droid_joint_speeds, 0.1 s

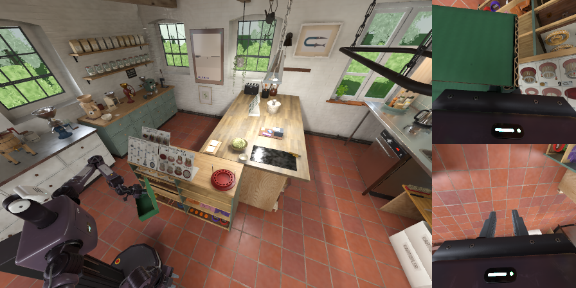R joints 98 102 -100 116 -73 -19 156, 403 -509 136, 33 -21 -92, 79 59 15, 30. L joints 87 56 -98 133 -60 -49 147, 479 140 148, 70 -10 -71, 13 99 0, 9. Torso joints 814. Base. Camera 523 -768 1226, 47 61 -64, 78 -63 -2

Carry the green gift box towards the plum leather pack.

[0.00, 0.01, 0.01, 0.02, -0.01, 0.00, 0.01, 0.73, 0.00, 0.02, 0.00, 0.02, 0.01, 0.00, -0.01, 1.00, 0.000, 0.101, -0.193, 0.08]
